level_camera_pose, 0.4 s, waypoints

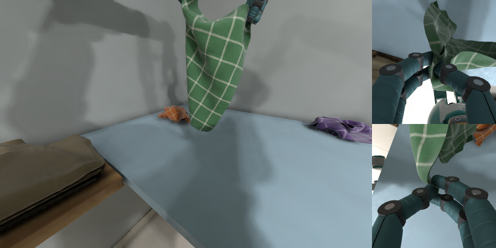R 136 -115 321, -36 93 7, 18 0 98, 0, tips 0 -3 144, 12 5 148, -12 -2 145. L 5 -160 369, 1 100 0, 94 -1 -35, 0, tips 0 5 146, 12 -4 147, -12 -5 148. Base. Head 10 22. Camera 173, 0 38 93, 100 0 0
R534471330464593507518500598000t500500500i500500500m500500500 L501460342501600500594499465000t500500500i500500500m500500500 B500500500 E500500

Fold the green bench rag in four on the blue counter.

R538461329489599502518500598000t500526483i500474485m500481488 L500460341501600500589499454000t500471481i500524486m500526485
